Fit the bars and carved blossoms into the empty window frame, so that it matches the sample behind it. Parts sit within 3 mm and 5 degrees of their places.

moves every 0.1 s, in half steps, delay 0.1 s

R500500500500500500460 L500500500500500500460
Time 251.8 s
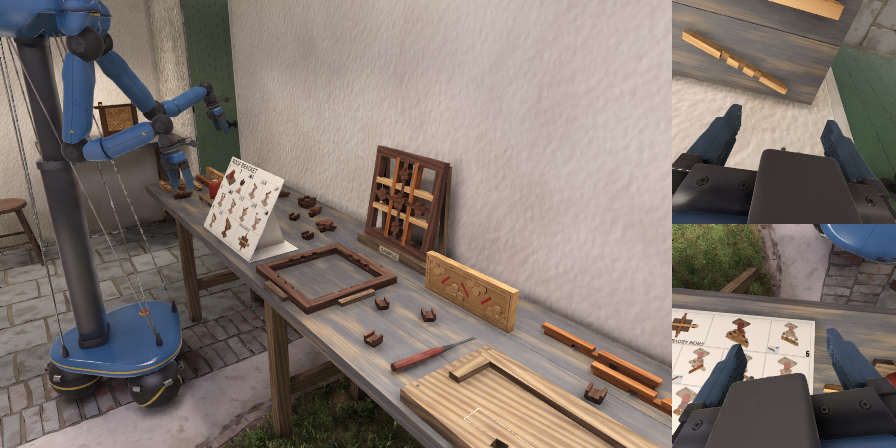C522 R357635688520598501427514567094e268597684 L350622900526595516441503581094e288584829

R498496516500494500460 L491500489500506502460
R498492542500488498460 L481500474502514504460
R495488570502480498460 L466502456503522508500
R490484591504470498468 L456502443505530511500
R489482603504466496500 L452504437507534511462
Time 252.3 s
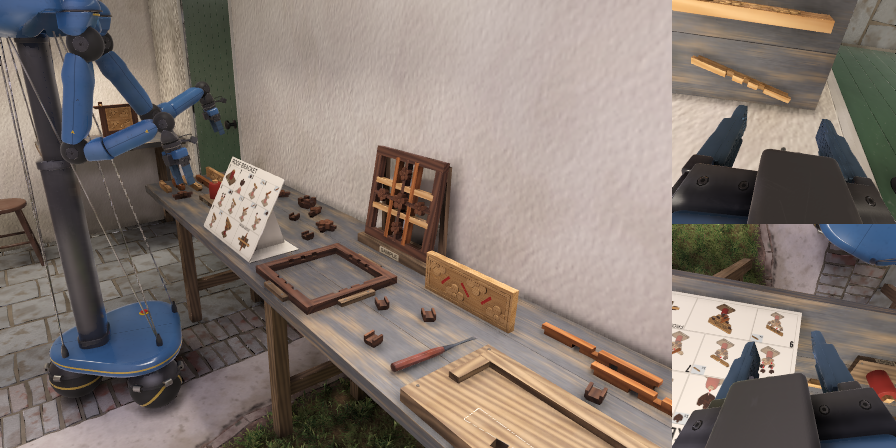C522 R356633699521598504420515558055e268597681 L345623894524596515452498588074e285587825

R487482607504466496500 L452504437507534511500
R485482607504466498500 L450504436507534511500
R483482607504466498500 L450504436509536511500
R479482606506466497500 L452504437509536509500
R473482604506466497500 L453504435509534509500
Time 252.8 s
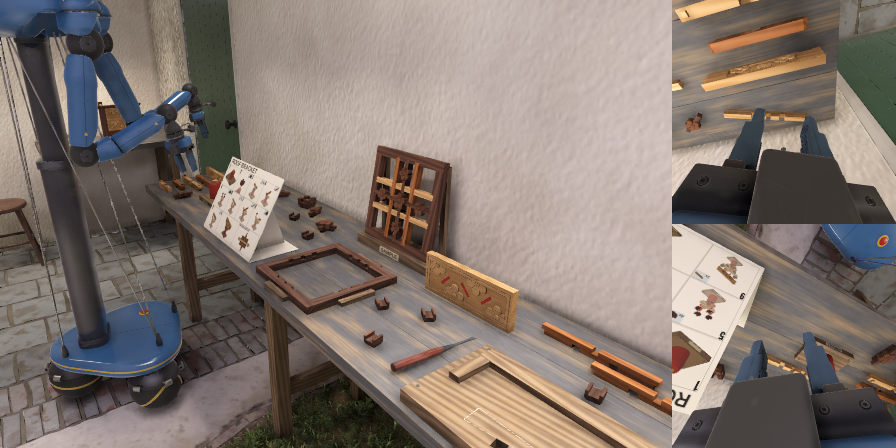C522 R352628728521597514406516530044e278599676 L331624876519597516484487598044e275595810

R472482592506470497500 L451504434509534509500
R474486574506474499500 L451504434509534509500
R483492546504484500500 L450504436511534507500
R494496519502494500500 L450504436512534505500
L458502441510530505500
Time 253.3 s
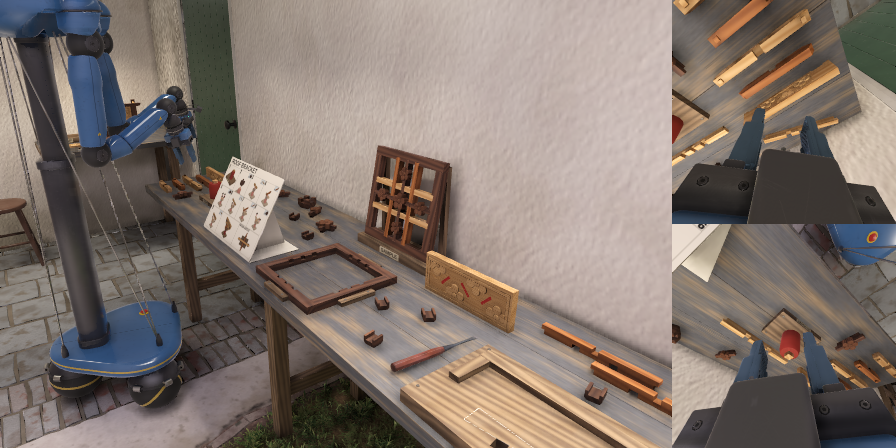C522 R346625748519596522402517510044e287600679 L316625856518596520521476595044e258600789

L467502452508524503500
L479502472506516501500
L491500489
hold
hold
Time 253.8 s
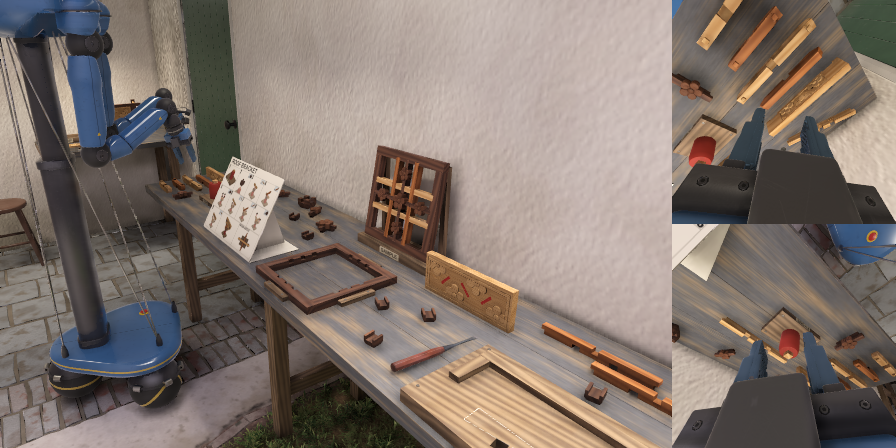C522 R346625747519596522402517510044e287600679 L311625849520595522533472590044e251600781

R500500500
hold
hold
R498498498
hold
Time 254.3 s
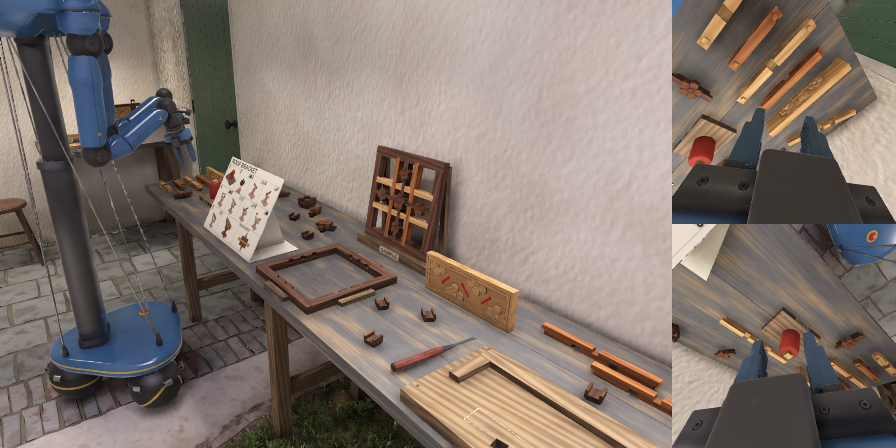C522 R346625747519596522402517510044e287600679 L312625849520596522533472590044e252600781

hold
hold
L500500500 B503498500
B511492500
B520485500
B525481500
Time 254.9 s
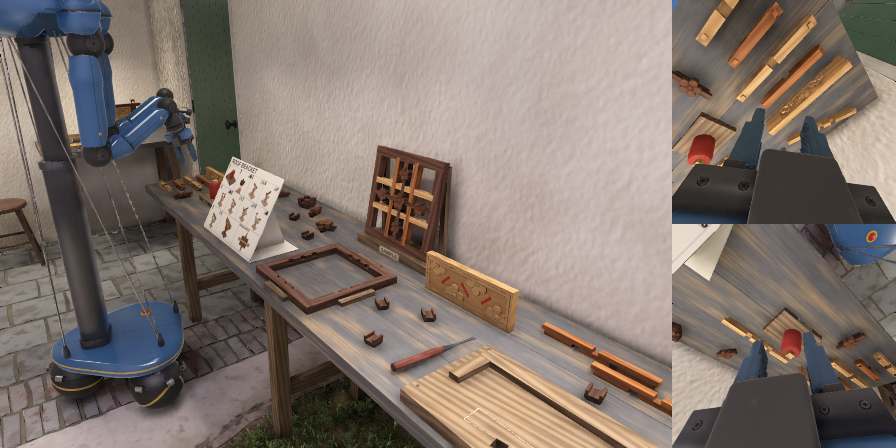C522 R348624747519596522402518510044e289600678 L314625849520595522533472590044e254600780

B523482500
B516488500
hold
hold
hold
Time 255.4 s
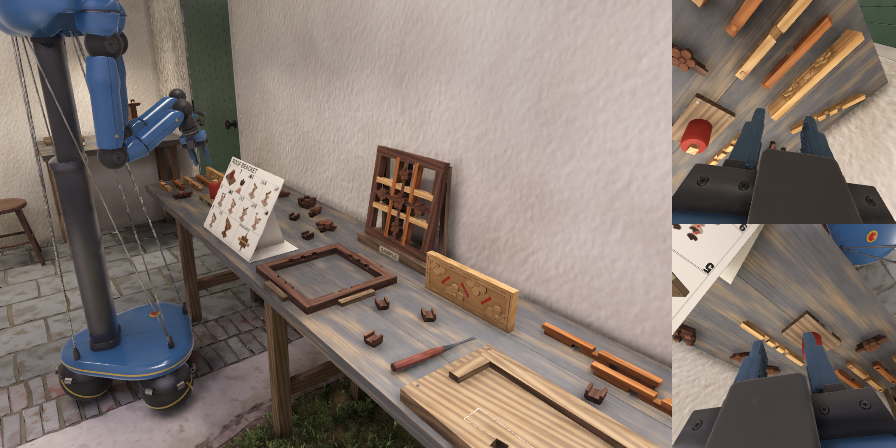C522 R362626742518596523402516510044e301600674 L328625844519596522533473590044e266600776

hold
hold
hold
hold
hold
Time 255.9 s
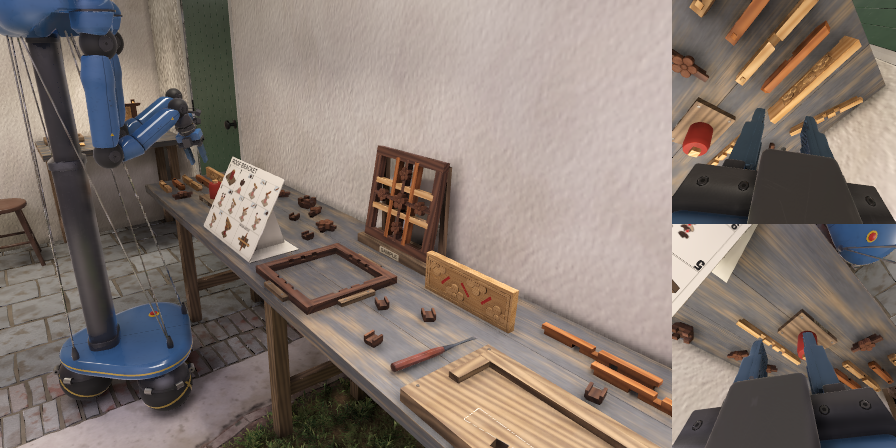C522 R359625743519596522402517510044e299600675 L325625845520596522533473590044e264600777

hold
hold
R496500502 L496500502
R502508500e500508500 L502508500e500508500
R504522498e500522500 L504522498e500522500
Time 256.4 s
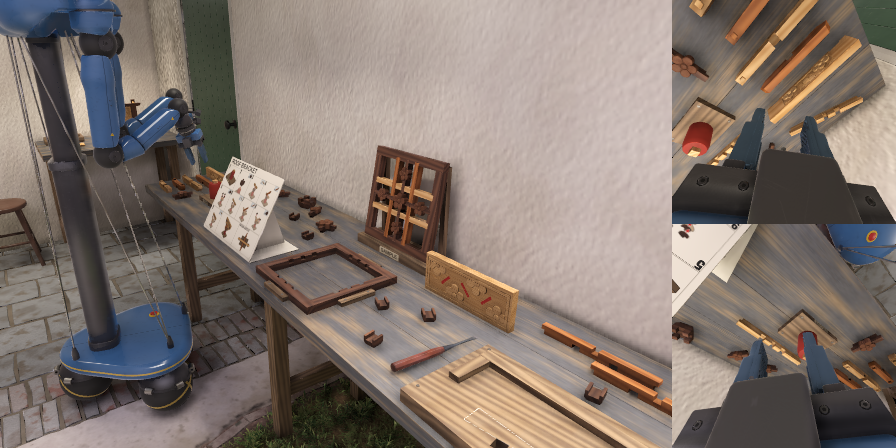C522 R359625743519596522402517510044e300600675 L324625845520596522533472590044e265600777

R502534498e500536500 L502534498e500536500
R500542500e500542500 L500542500e500542500
R498550500e498542498 L498550500e498542498
R498550500e496540498 L498550500e496540498
R498544500e498540498 L498544500e498540498
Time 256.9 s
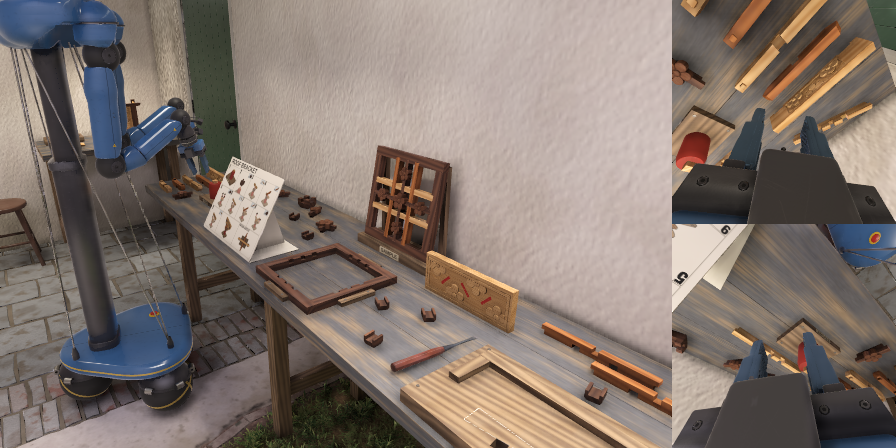C522 R359637743519596522402517510044e300609674 L325637845519596522533473590044e265609776

R500538500e500540500 L500538500e500540500
R502538500e500540500 L502538500e500540500
R502536500e502540502 L502536500e502540502
R500540500e500540500 L500540500e500540500
R498540500e500540500 L500540500e500540500
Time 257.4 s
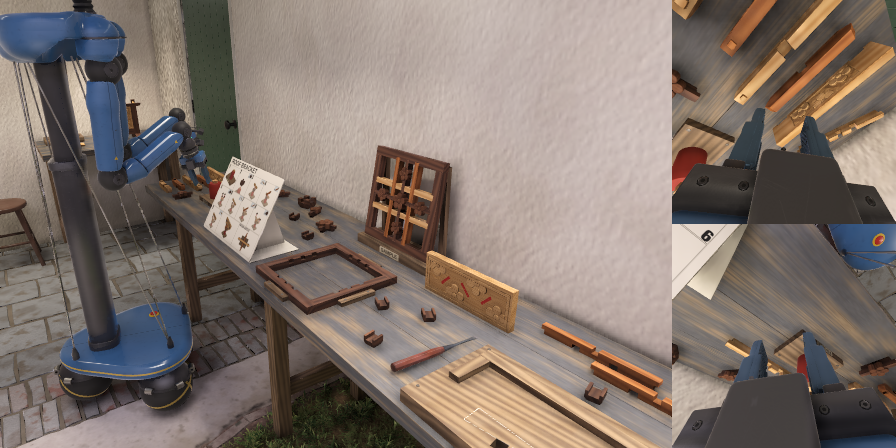C522 R359648743519596522402517510044e299620674 L325648845520596522533472590044e264620776

R498538500e500540500 L500538500e500540500
R500536500e500540500 L500536500e500540500
R502538500e500540500 L500538500e500540500
R500540500e500540500 L500540500e500540500
R500534500e502540502 L500536500e502540502
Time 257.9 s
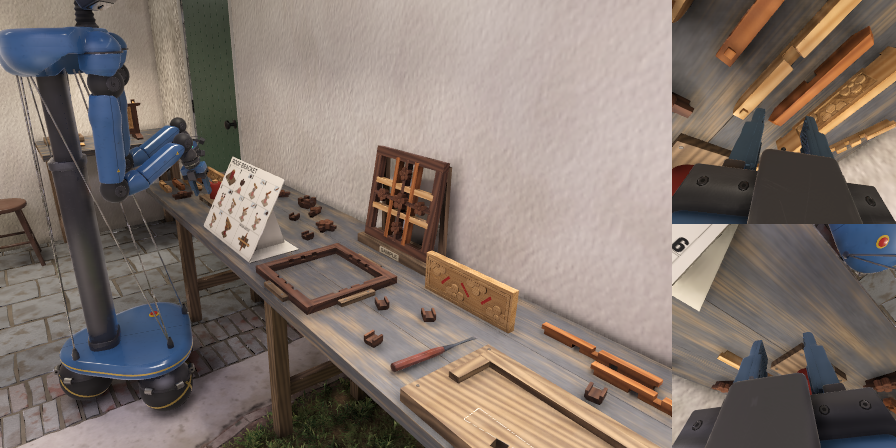C522 R359659743519596522402517510044e299631674 L325659845520596522533472590044e264631776

R500524500e504538504 L500524500e504538504
Re504522504 L500510500e504522502
hold
hold
hold
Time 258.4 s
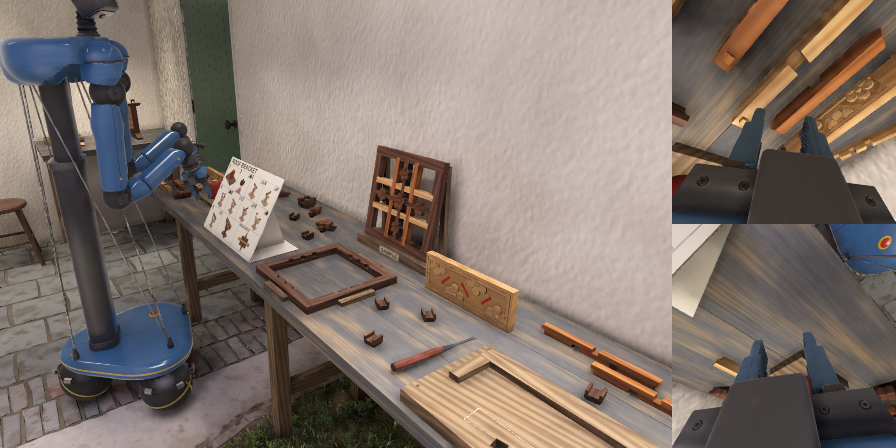C522 R359663743519596522402517510044e300638675 L325663845520596522533472590044e265638777

hold
R518502518500492500500 L514494516500508504500
R538502540500482498500 L533486534501518508500
R558500560500474498500 L549480551503526512500
R568500576502468498500 L560476563502530514500
R570500582502466500500 L563474567502532516500
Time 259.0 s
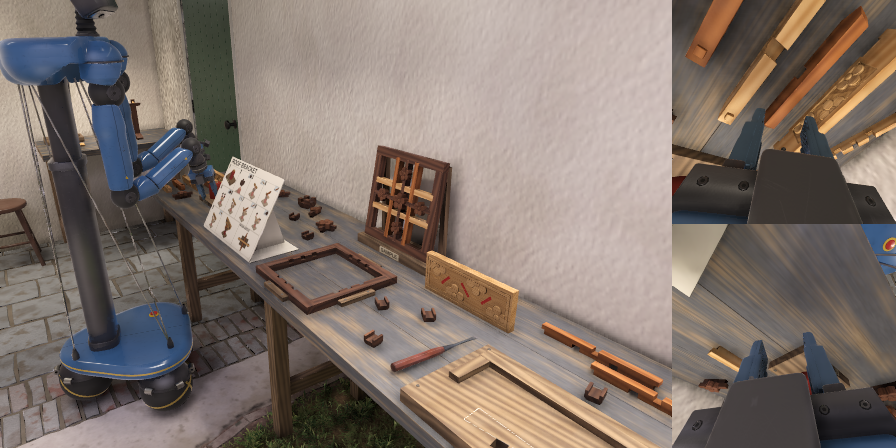C522 R367663751517596524402518498044e307639683 L331661851517596521545474585044e273638786

R566500581502466500500 L563476565504534517500
R560498583504466504500 L564480561506532517500
R553498586505466509500 L564484557506532517500
R545500591505470513500 L567492553508532517500
R534502594504472517500 L571500552508530517500
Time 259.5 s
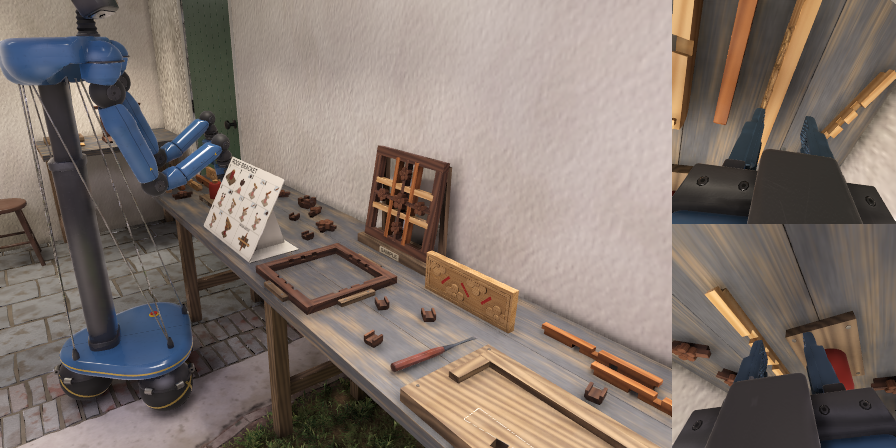C522 R384663774504595531407515467044e328633703 L349655869507598521573481566044e294632806

R522510591504474521500 L573508548508530517500
R514522580504480523500 L574516542510530519500
R505532551502488516500 L574524538512528519500
R500536522 L575528536512528519500
R499524506502498502500 L571538532512526517500
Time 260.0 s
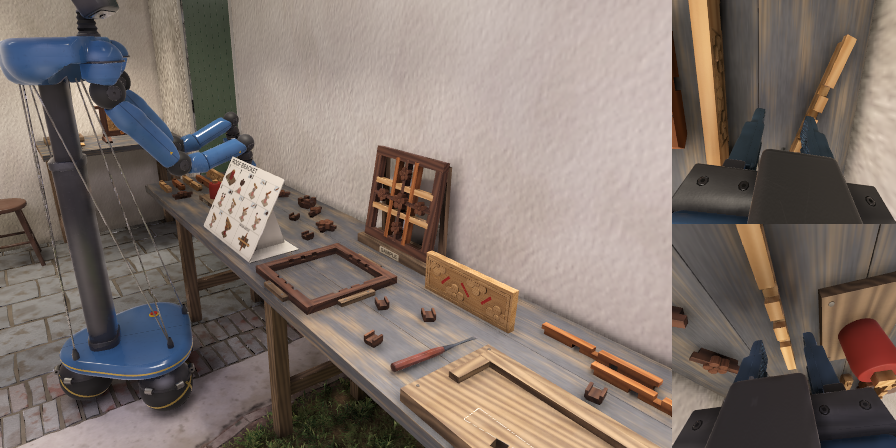C522 R390668796481593531415500448044e345619721 L369658882496596528591492541044e311621816

L562546527513522513500
L540548516509516509500
L519542508
R498500500 L506526503502502498500
hold
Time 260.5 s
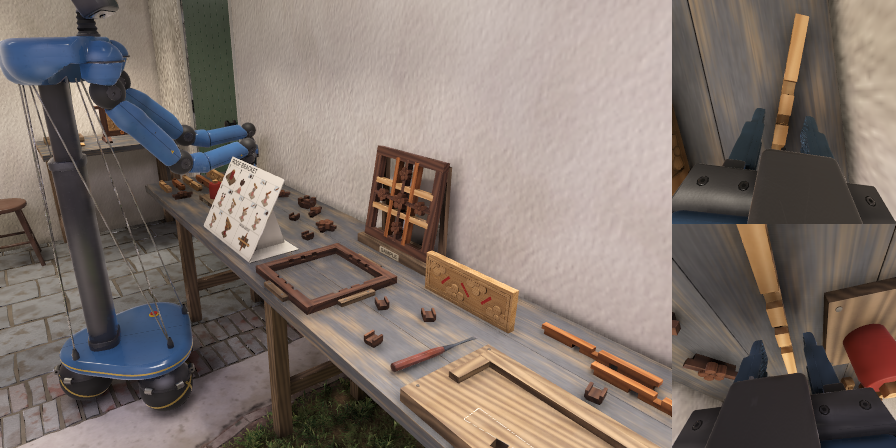C522 R390671797480593532415500447044e345618721 L383670888490592537597501525044e323611820

hold
L498500500500500500500
hold
L500500500
hold
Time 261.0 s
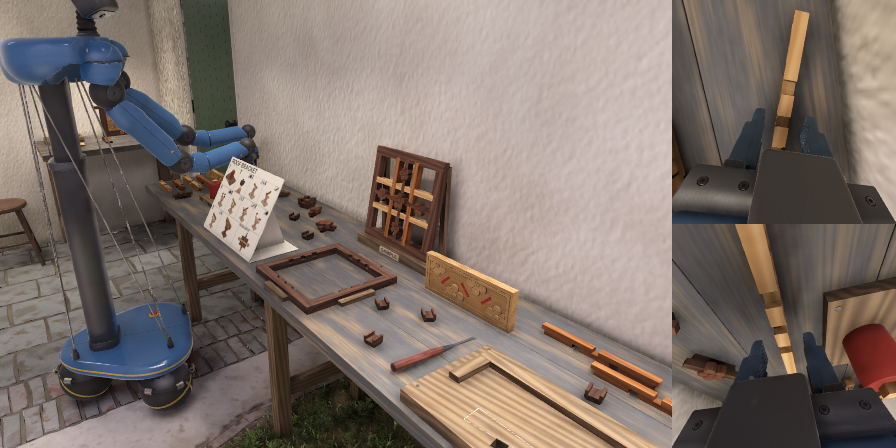C522 R390671796480593532415500447044e345618721 L383671888491592537597500524044e323611820

hold
L500498498
R502498500 L502498498
hold
R500500500
hold
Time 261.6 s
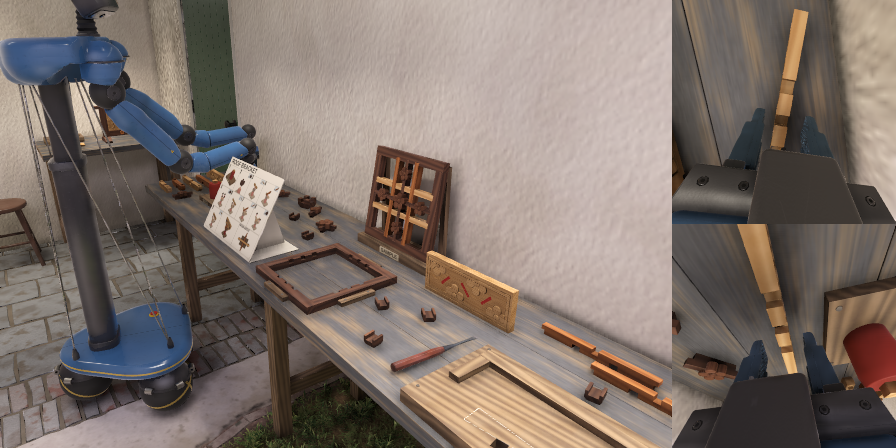C522 R390671797480593532415500447044e346618721 L383671888491592537597500524044e323611820

hold
R502518500 L498518500
R504536500 L498536500
R502540500 L498540500
R500534500500502500460 L500534500500500500460
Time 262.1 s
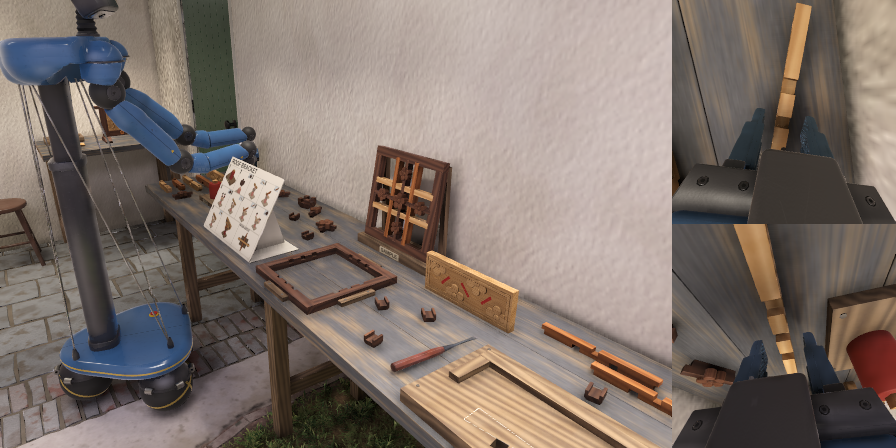C522 R391675797480593532415500447044e346618722 L383675888491592537597500524044e324611820

R500522500500502498460 L500522500500500500460
R500512500500500498460 L500510500500500500460
R498504498500500500463 L500504500500500500462
hold
R500500500
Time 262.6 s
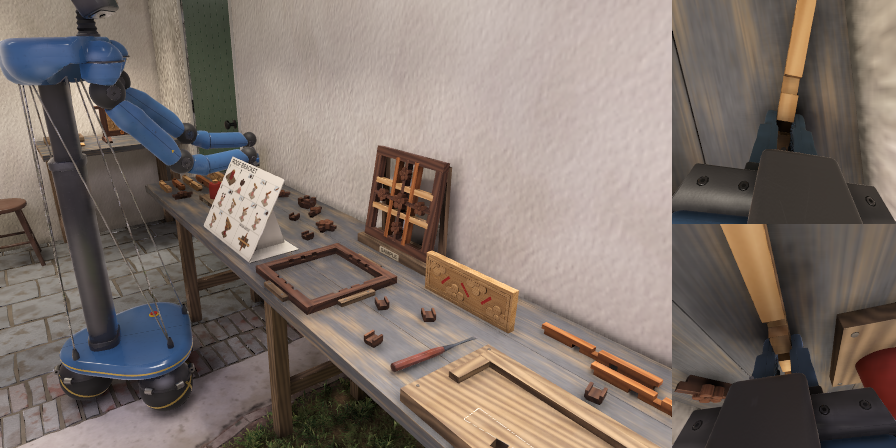C522 R391681797480593532415500448017e346618722 L383680888490592537597500524018e325609821

hold
hold
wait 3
L498502498
hold
hold
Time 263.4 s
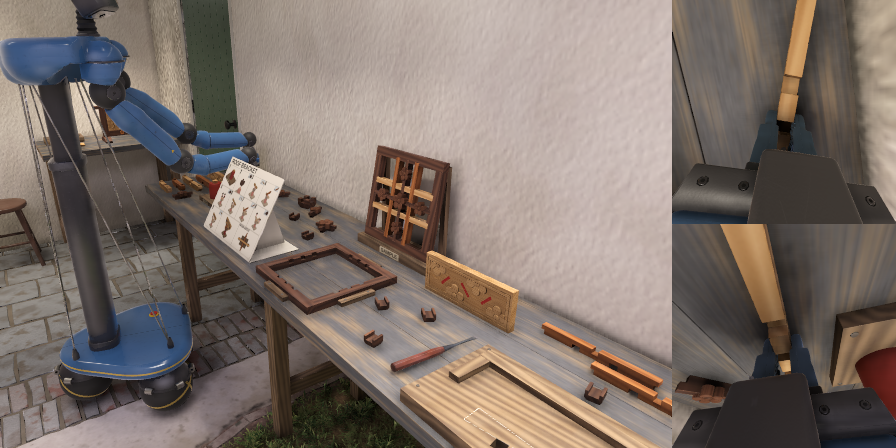C522 R391681797480593532415500448017e346618722 L383680888490592537597500524018e325609821

hold
R500470500 L498476500
R498440498 L498448498
R489416491502506498500 L491424487502502496500
R478404480502514496500 L479416470503506494500
R463406466504522496500 L465426450501510492500
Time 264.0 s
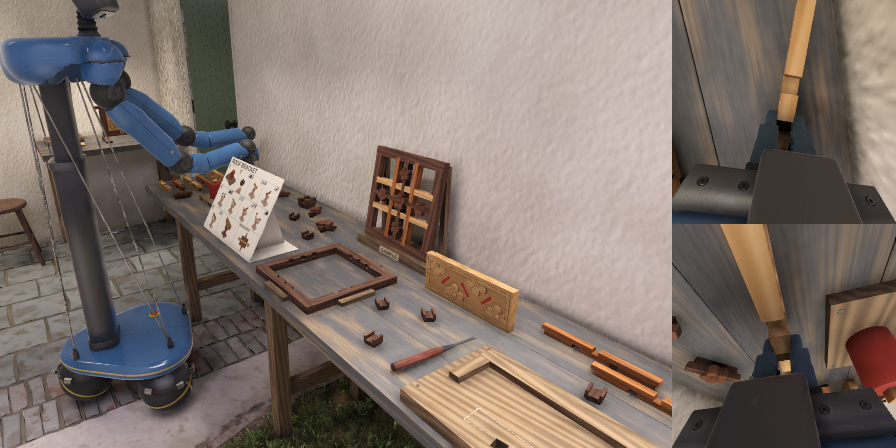C522 R390669796482593533414501450017e344620720 L382671887492592538597499524018e322613819

R452416457505530494500 L456440437501512488500
R445428448505534494500 L451454428503512486500
R442436442505534494500 L448462424503514486500
R441446431505534492500 L448466422501514486500
R440456423503530492500 L448464420499514486500
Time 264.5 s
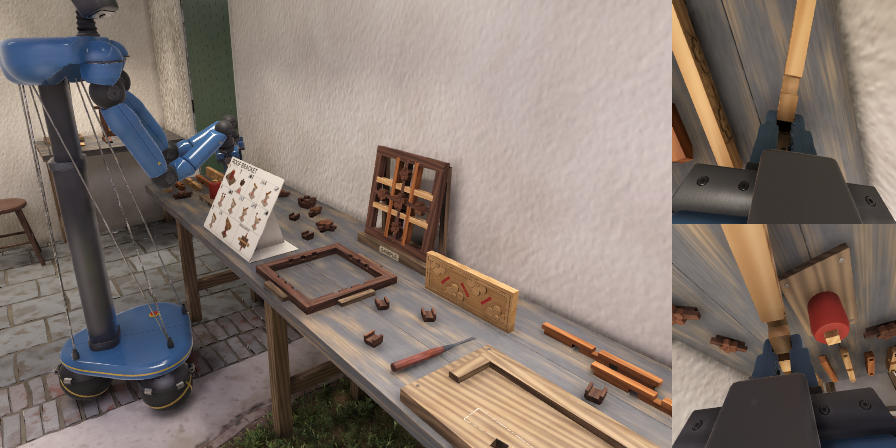C522 R378647784497592540403508475017e331630708 L371655870507591540598487512018e304629805

R441474413501524494500 L446464420499514486500
R445492408501520494500 L446464420499514486500
R450512404498514496500 L448464420500516484500
R452526402496506498500 L450466420499516486500
R458538403 L457472433499512488500
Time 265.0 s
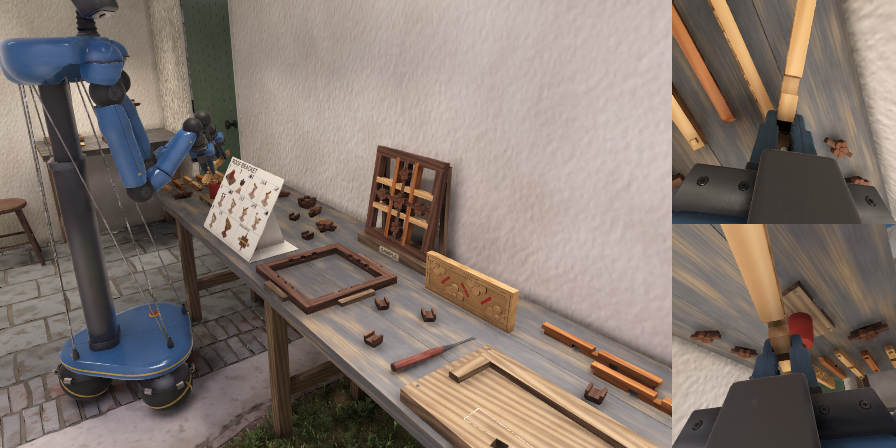C522 R362642760512590541401515497017e313638689 L356645848526589538596473498018e284637791

R462544407496498500500 L467478448499508490500
R468540422496498500500 L483488470
R476532439496498500500 L495496491
R487520466 L500500502500502500500
R495508489
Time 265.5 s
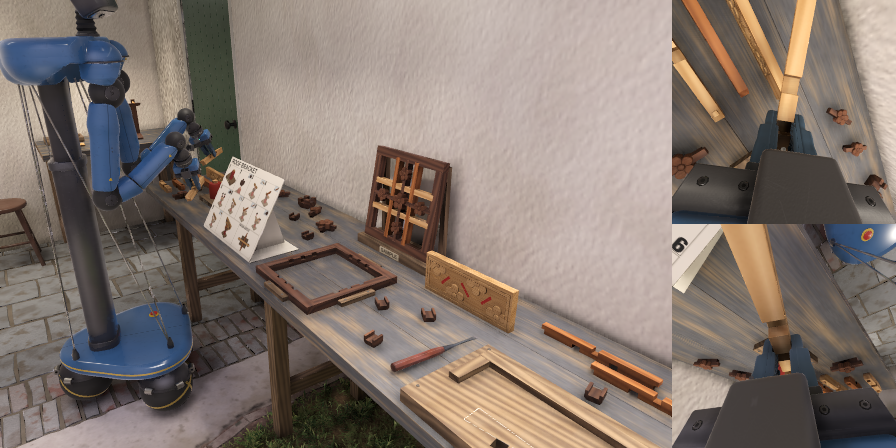C522 R353652737512591538401515495017e292637670 L349640836534587536594466492018e274638785

hold
R500498500
hold
B500498500
B500494501
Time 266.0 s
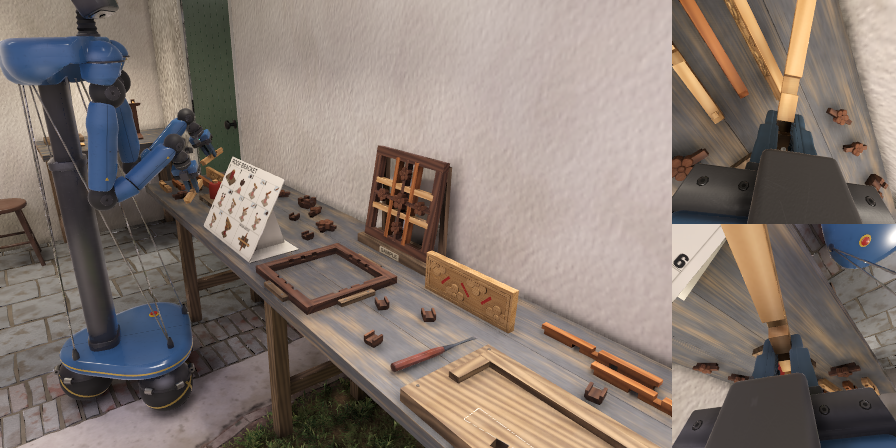C522 R352653736512592538401515495017e290637669 L349640837535587535594466491018e274638785

B499489503
B498485505
R500500496 B497481506
B497477507
B496473508
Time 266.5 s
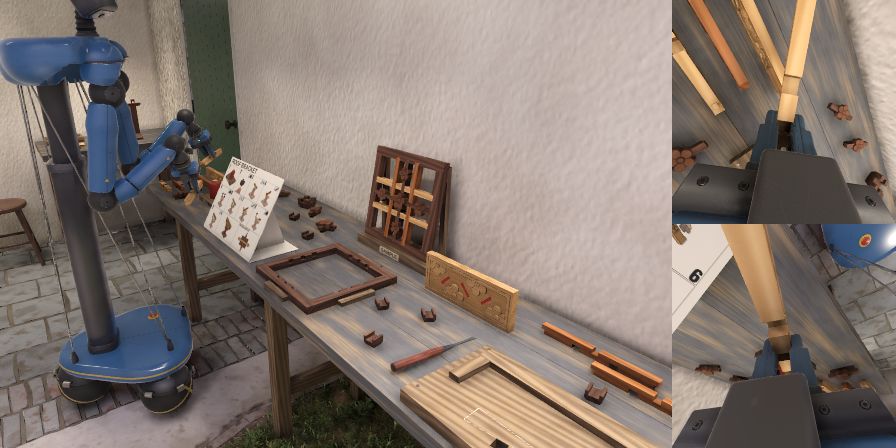C522 R353653731512592538401515494017e293637663 L349640832534587536594466492018e274638779

B496469509
B496465510
B495462511
B495459512
B494456513
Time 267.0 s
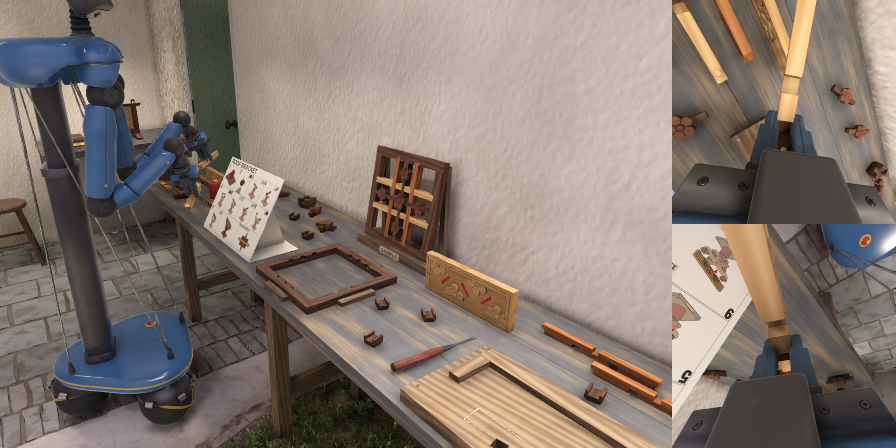C522 R357653716510592538402515490017e298637646 L349640817533587537594466496018e276638761

B494453513
B494450514
B494448515
B493446516
B493445516
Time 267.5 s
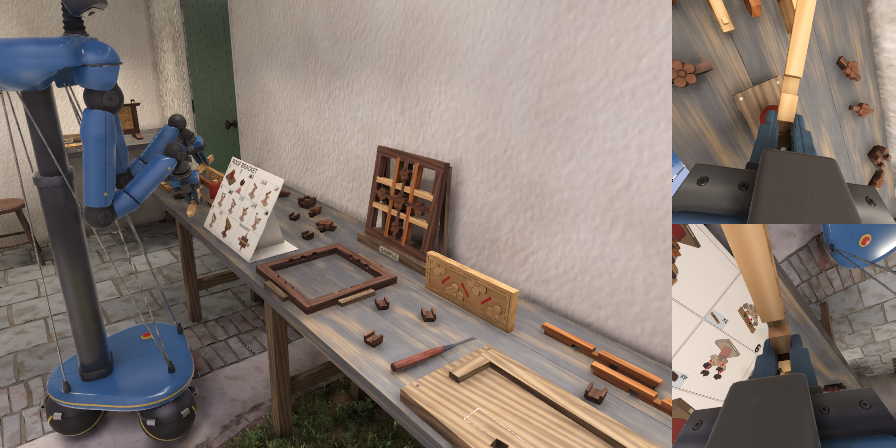C522 R363653695508592539402515485017e308637622 L349640795531587539594466501018e280638735

B493443517
B493443517
B493442517
B493441517
B493441517
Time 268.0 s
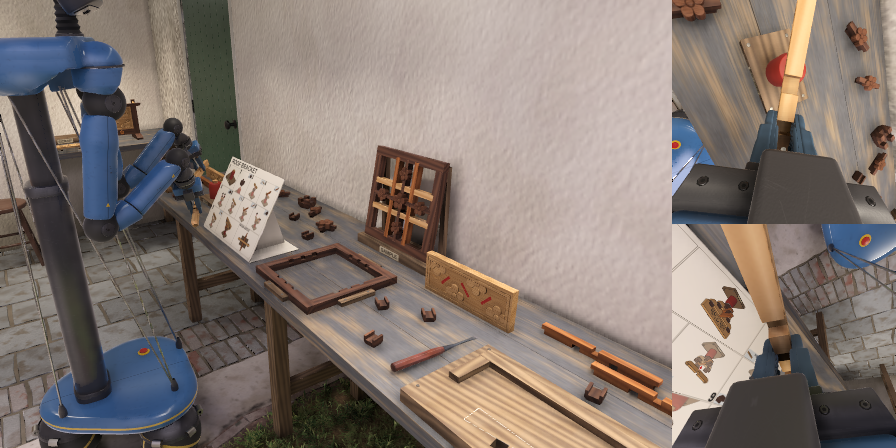C522 R372653670506592539403515479017e322637594 L352640769528587541594466507018e286638705

B493442517
B493442517
L500500500 B493443517
B493445516
B493446516
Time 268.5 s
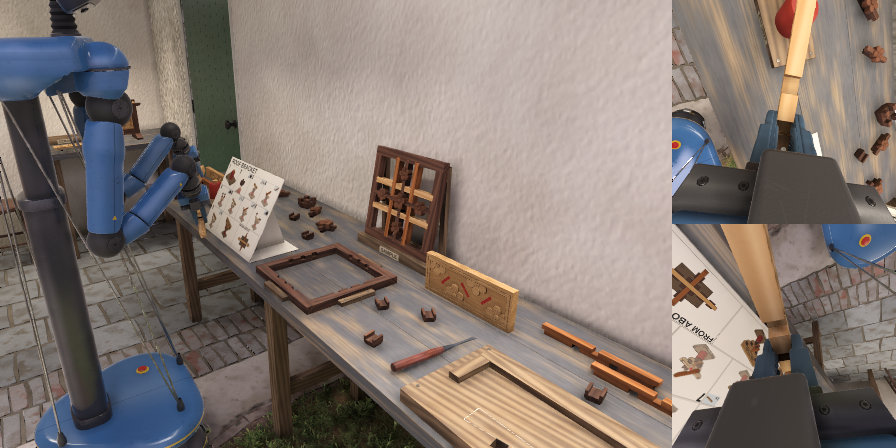C522 R382653645503592540405515473017e338637566 L356640742526587543593466513018e295638675

B493448515
B494451514
B494453514
B494455513
B495459512
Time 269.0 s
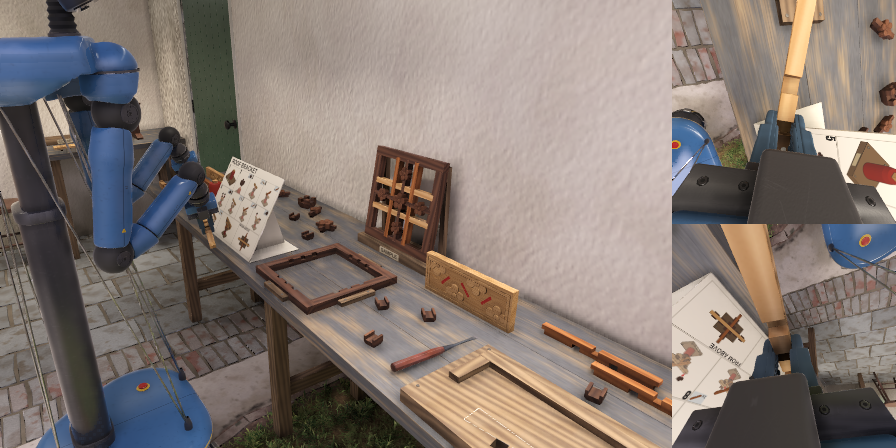C522 R393653624501592540407515467017e353637542 L361640719523587544592466518018e304638649

B495462511
B495465511
B496469509
B497473508
B497477507
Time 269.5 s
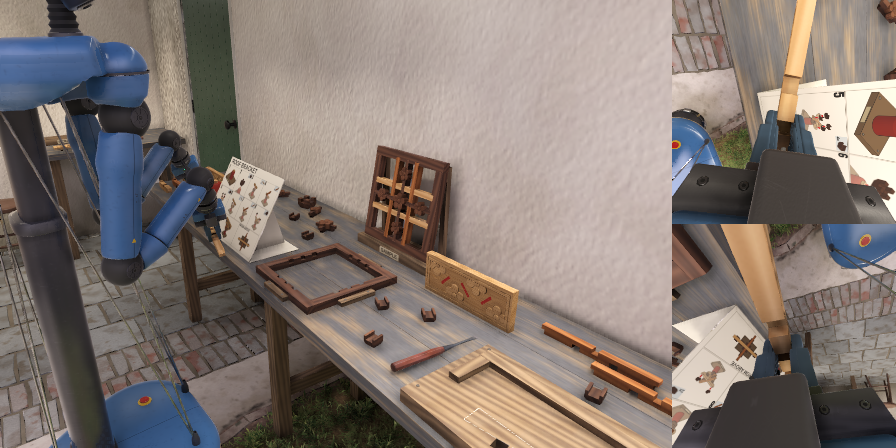C522 R402653609499592540408515463017e365637526 L366640703521587545591466522018e311638630

B497481506
B498485504
B499490503
B499494502
hold
